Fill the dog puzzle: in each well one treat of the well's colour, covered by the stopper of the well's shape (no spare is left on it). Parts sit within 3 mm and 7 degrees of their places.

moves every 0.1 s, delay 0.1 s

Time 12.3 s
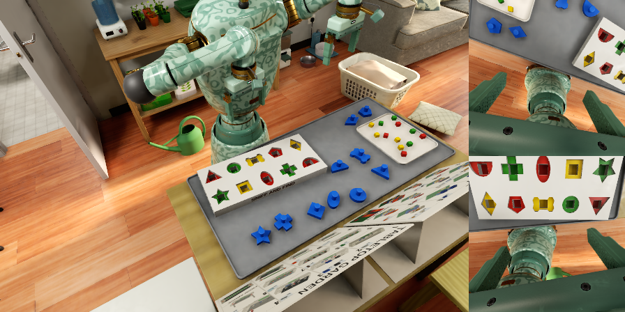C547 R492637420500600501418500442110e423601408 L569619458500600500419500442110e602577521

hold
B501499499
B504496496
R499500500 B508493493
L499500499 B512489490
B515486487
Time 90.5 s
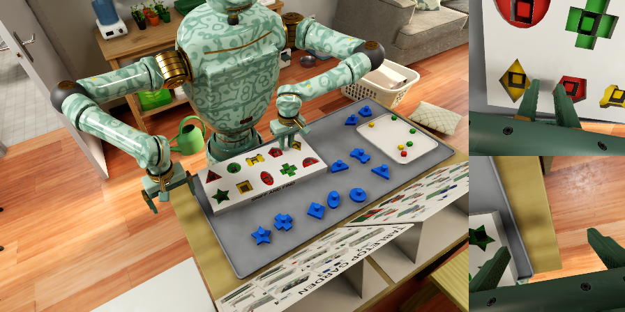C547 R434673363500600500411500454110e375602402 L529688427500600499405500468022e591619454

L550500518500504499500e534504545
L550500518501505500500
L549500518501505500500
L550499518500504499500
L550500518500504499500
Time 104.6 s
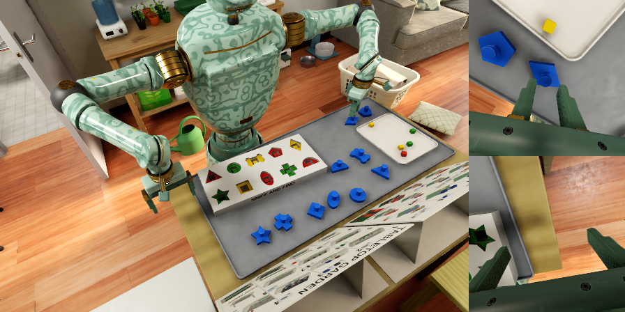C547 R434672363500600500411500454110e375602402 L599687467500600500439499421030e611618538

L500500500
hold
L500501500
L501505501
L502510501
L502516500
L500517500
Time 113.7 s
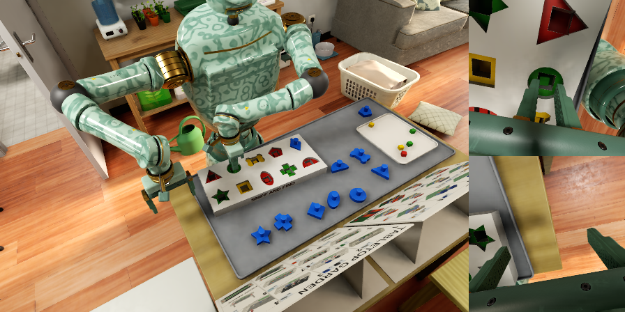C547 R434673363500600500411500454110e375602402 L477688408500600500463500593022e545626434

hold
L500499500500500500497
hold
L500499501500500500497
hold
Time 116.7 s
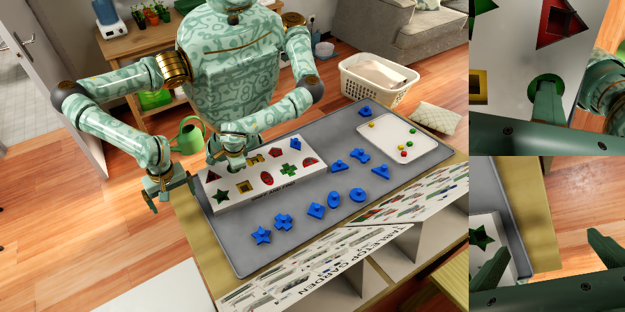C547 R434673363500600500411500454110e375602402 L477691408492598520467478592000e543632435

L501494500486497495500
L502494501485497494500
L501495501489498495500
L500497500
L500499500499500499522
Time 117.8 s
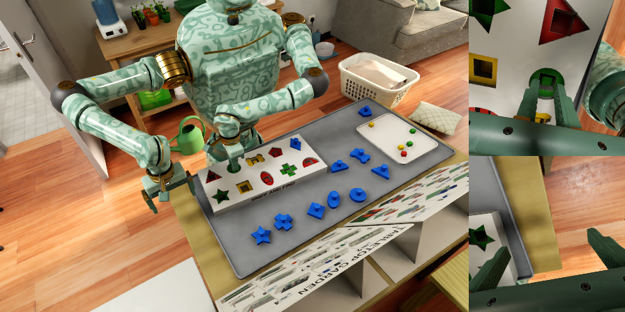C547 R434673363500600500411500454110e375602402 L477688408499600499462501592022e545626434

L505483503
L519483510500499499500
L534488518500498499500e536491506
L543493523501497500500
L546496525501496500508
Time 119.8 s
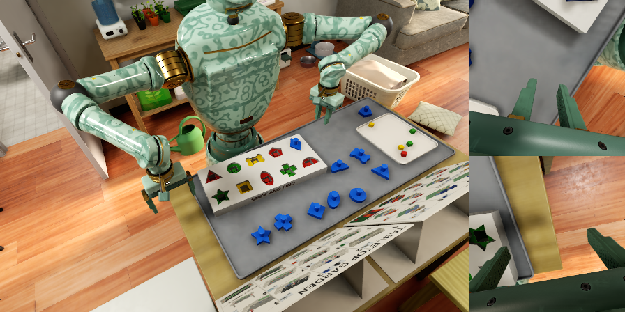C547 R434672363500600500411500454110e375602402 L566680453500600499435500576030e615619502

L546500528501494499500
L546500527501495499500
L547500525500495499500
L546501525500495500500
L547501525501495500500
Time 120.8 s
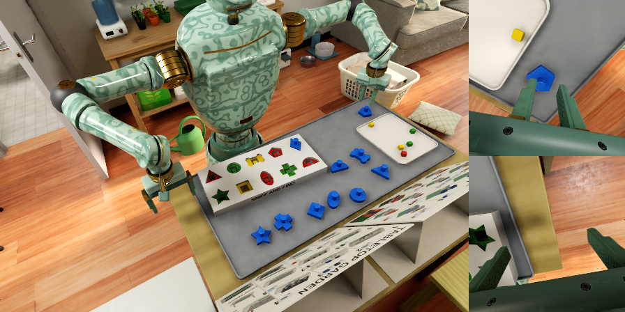C547 R434672363500600500411500454110e375602402 L616684479500600500422500563030e606617550

L506509504e500503501
L502505501500499499500e500502499
L500501500
hold
hold
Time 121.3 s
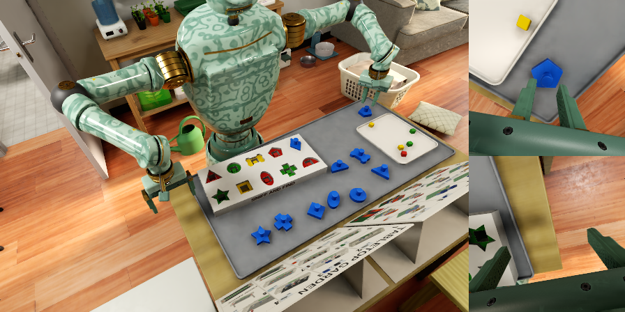C547 R434672363500600500411500454110e375602402 L618686480501600500421501561030e605618551

hold
L499505499
L499511499500500501500
L499514499
L499514500
L500512500
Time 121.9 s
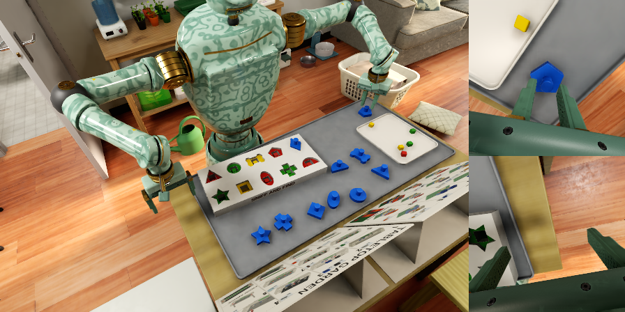C547 R434672363500600500411500454110e375602402 L617691480500600500421500561030e606618549

L500509500
hold
L500501501
L500500501
L500500500500500500470
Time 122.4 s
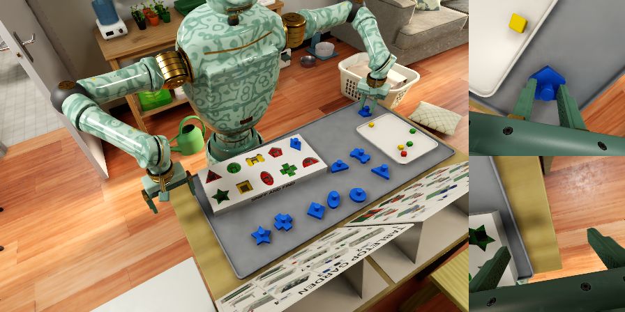C547 R434672363500600500411500454110e375602402 L617695480500600500421500561030e607618549

hold
hold
hold
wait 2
L499490501
L498479500
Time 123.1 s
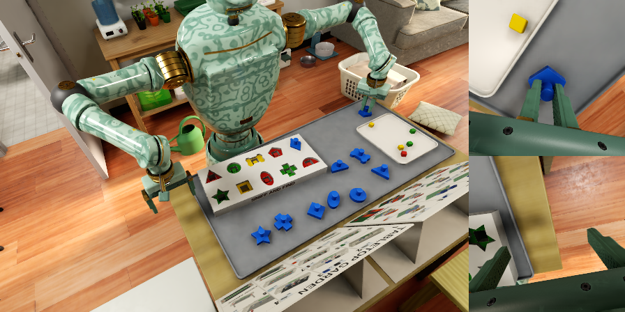C547 R434673363500600500411500454110e375602402 L617694480500600500421500561017e607618548

L491470495500499500500
L482465490
L471469484501498500500
L461477478501497500500
L457486475500497501500
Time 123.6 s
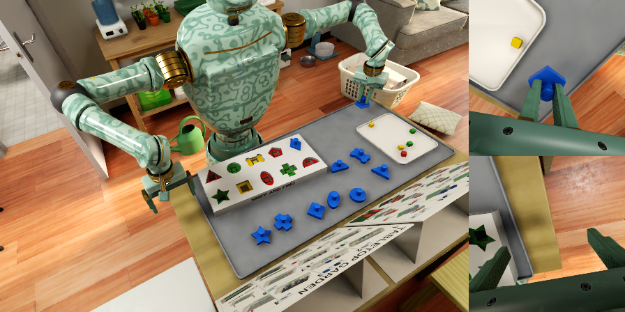C547 R434672363500600500411500454110e375602402 L607678474501600500419500559017e607617548

L455492475500498501500
L453496475500498501500e515499461
L453498475500497501500
L454498475500497500500
L453500474500497501500
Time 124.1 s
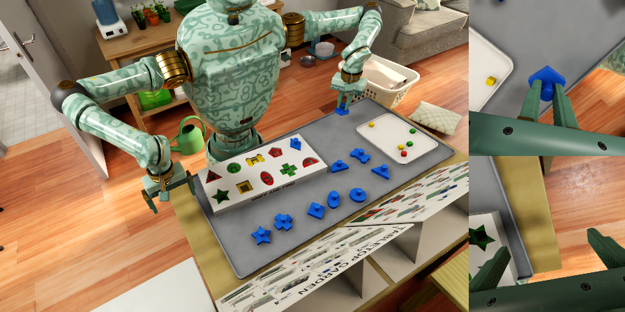C547 R434672363500600500411500454110e375602402 L582675460500600501417500555017e614617527

L454500474499497501500
L454500475499497501500
L453500475500497501500
L453500474500497500500
L454500473499497500500
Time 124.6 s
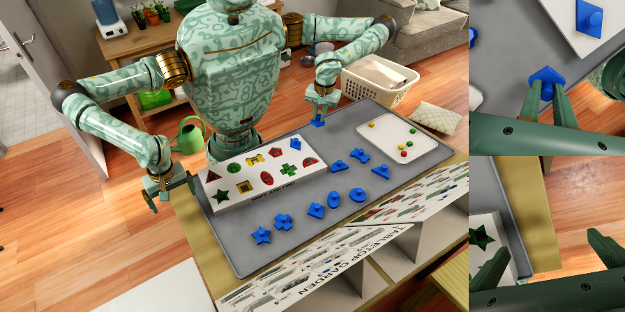C547 R434673363500600500411500454110e375602402 L553675445501600501413500550017e612615486

L454500474499497501500
L454501474500497501500
L454502473500497501500
L454505474499497501500
L457508476499497500500
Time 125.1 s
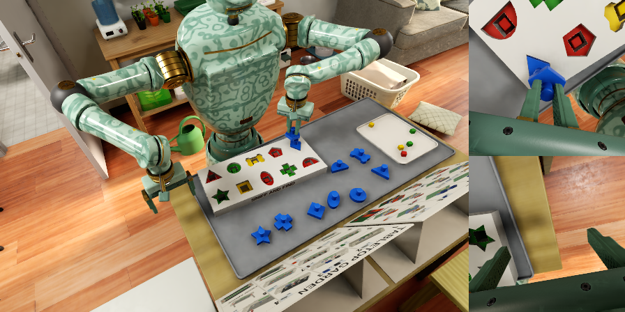C547 R434673363500600500411500454110e375602402 L530676432500600501411500545017e598613462

L466512481
L476515486499499501500
L487515492499499501500
L496511497
L500506499
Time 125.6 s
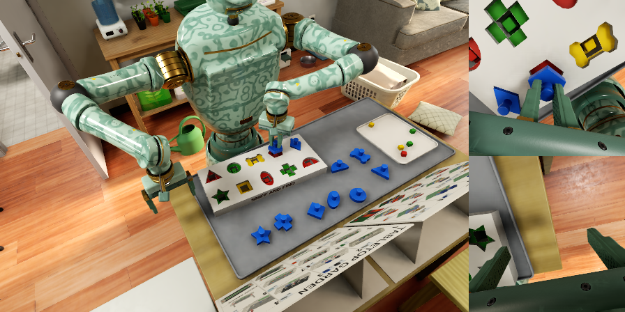C547 R434673363500600500411500454110e375602402 L516683424500600501409500543017e584618448

hold
L500500500500499500500
hold
hold
L501501500
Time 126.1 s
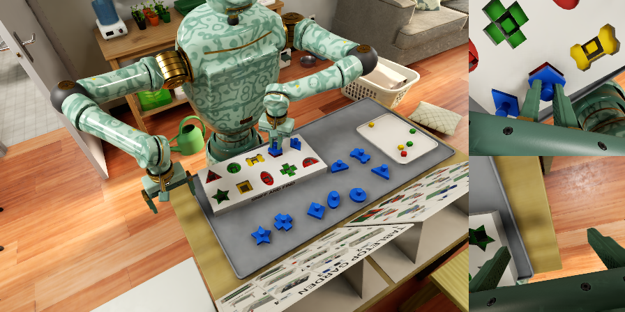C547 R434673363500600500411500454110e375602402 L516684424500600500409500542017e583618448

L501503499
L500505500499500501500
L500506501
L500505500
L500504500
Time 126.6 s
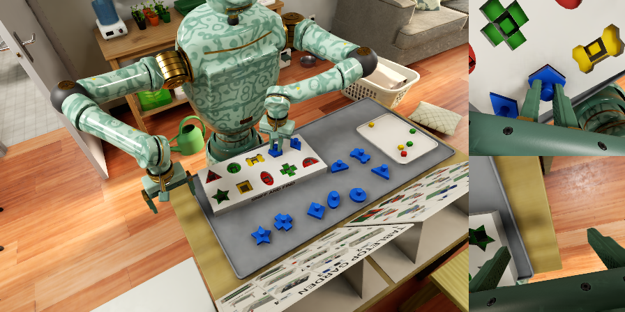C547 R434673363500600500411500454110e375602402 L516686424499600500409500542017e584620448

L499504501
L500503501
L500502500
hold
hold
L500500501500500500513
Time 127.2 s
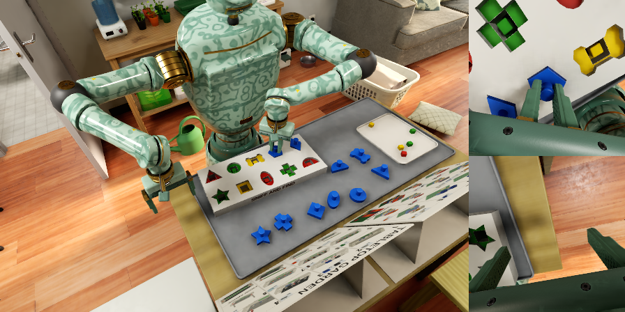C547 R434672363500600500411500454110e375602402 L516688423500600499409500542017e584622448

hold
hold
hold
L500498500
L500490500
L500482500e500489500
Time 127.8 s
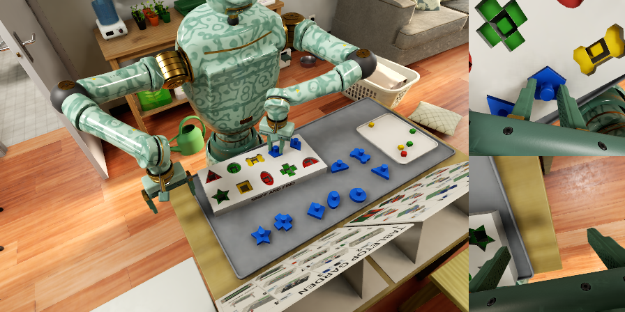C547 R434673363500600500411500454110e375602402 L516688423500600500409500542030e584622448

L500475500e500485500
L500473500
L500479500
L500487501
L500494501
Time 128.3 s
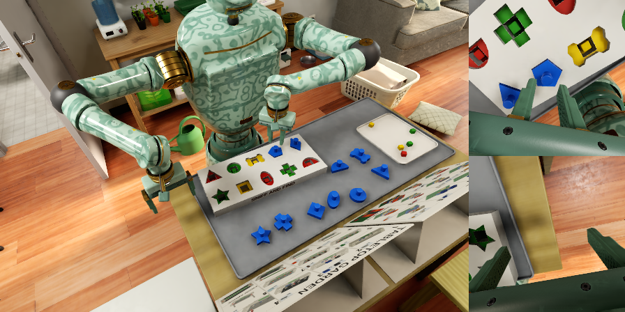C547 R434673363500600500411500454110e375602402 L516676423499600499409500542030e584613449

hold
L500499500
hold
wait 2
B500498496
B501491483
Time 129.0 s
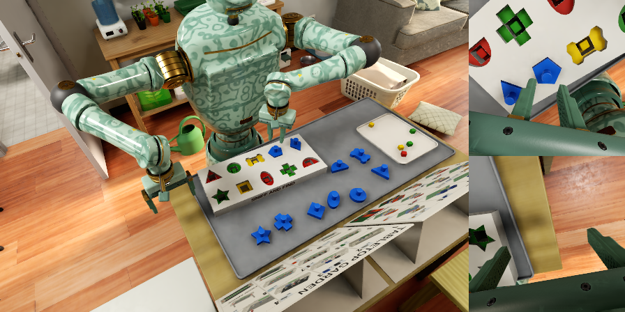C547 R434672363500600500411500454110e374602402 L516675423499600500409500542030e584612448

B503482466
B504474451
B504468441
B504466437
L499499501500500499500 B504469441
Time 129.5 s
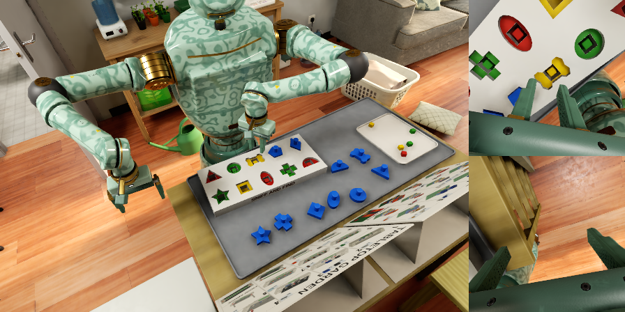C547 R404673363500600500406500467110e352602411 L495675412499600500416499555030e566612427

B503473449
R501499501 B503480462
B502489478
hold
hold
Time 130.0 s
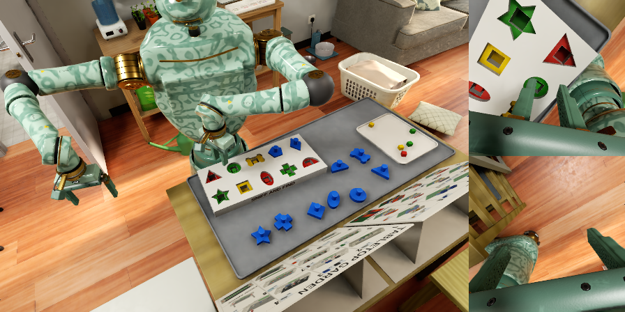C547 R369673370501600500401501484110e326602426 L467675402500600500427500568030e539612405

hold
hold
hold
hold
hold
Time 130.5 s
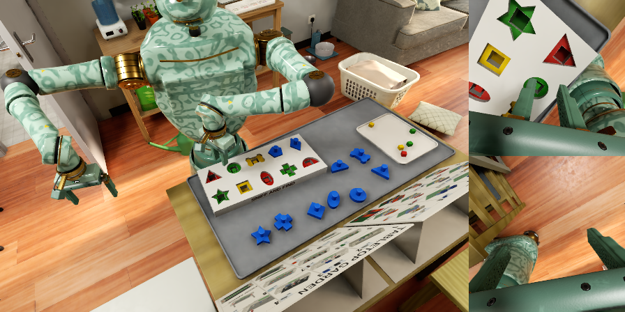C547 R370673370500600500401500484110e327602426 L467675402500600500426500568030e540612405

L509500502
L520501504
L533502505500499500500
L543503507500497500500
L548504508500494500500
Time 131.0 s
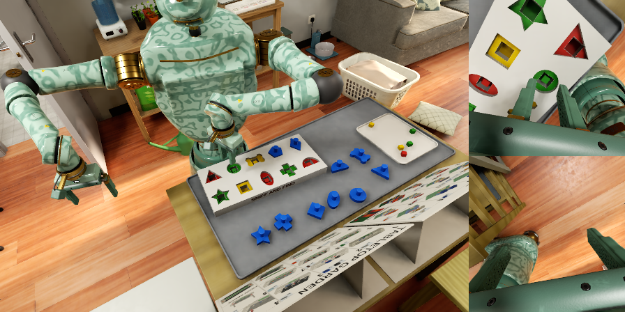C547 R370673370500600500401500483110e327602426 L476675403500600499426500567030e548612409

L552504508500493500492e547506533
L552504508501492499500e546507537
L552504508501492499500
L552503508500492499500
L552503509500492499500
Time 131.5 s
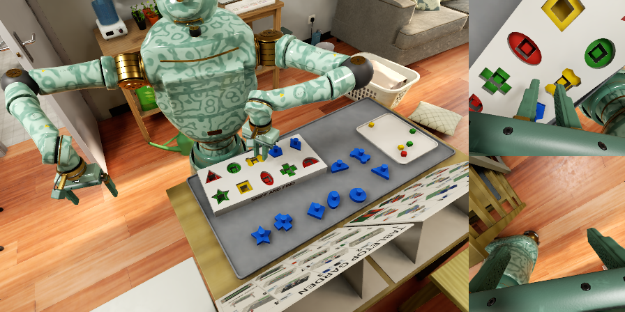C547 R370673370500600500401500483110e327602426 L507678408499600500417500556022e578615433

L552504508500491500500
L553505508500491500500
L553504508500491499500
L553504507501492499500
L553504507501492499500
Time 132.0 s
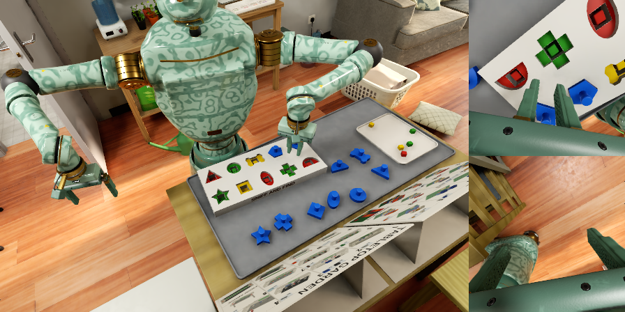C547 R371673370500600500401500483110e327602426 L534680412499600499410499543022e590617458

L553504508500491499500
L552504507500491499500
L553504507500492499500
L553504507500492499500
L553504508500491499500
